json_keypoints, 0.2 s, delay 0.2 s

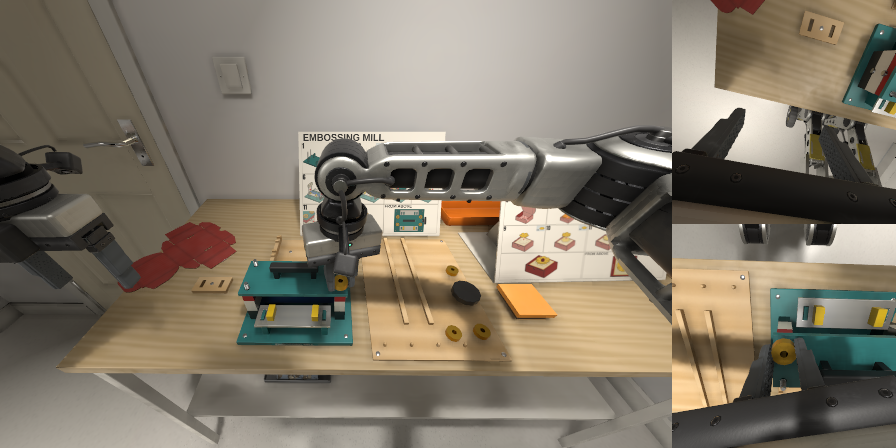R 382 -8 117, 0 0 -100, -25 97 0, 25. L 328 335 191, 0 0 -100, 1 -100 0, 87. Base. Head 0 37. Camera 127 0 438, 80 0 -61, 0 -100 0
{"right": {"points": [382.3, -8.5, 237.0, 387.7, -30.3, 116.9, 376.5, 13.4, 117.0]}, "left": {"points": [328.0, 335.3, 311.1, 328.8, 281.9, 191.0, 328.2, 388.8, 191.1]}, "base": [0.0, 0.0, 0.000], "head": [-0.001, 0.651]}

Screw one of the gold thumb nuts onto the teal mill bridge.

{"right": {"points": [382.3, -8.4, 233.0, 384.6, -18.1, 113.0, 379.6, 1.3, 113.0]}, "left": {"points": [327.9, 335.2, 311.2, 328.8, 281.9, 191.1, 328.1, 388.7, 191.2]}, "head": [-0.004, 0.651]}
